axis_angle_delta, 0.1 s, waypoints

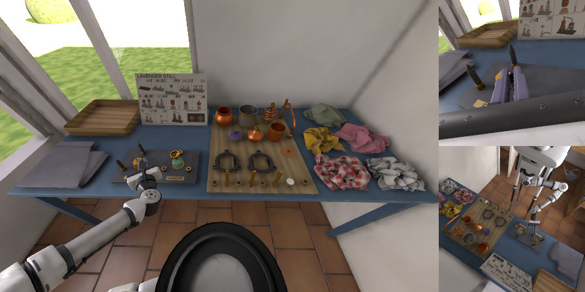R 621 340 98, 85 49 -18, 50 -86 1, 9. Base. Camera 249 2 609, 68 2 -74, 3 -100 0

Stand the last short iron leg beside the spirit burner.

position: 0.0 0.0 0.0; rotation: 0.42 0.90 0.13 0.4; gripper: 2.4
base: 0.0 0.1 0.0
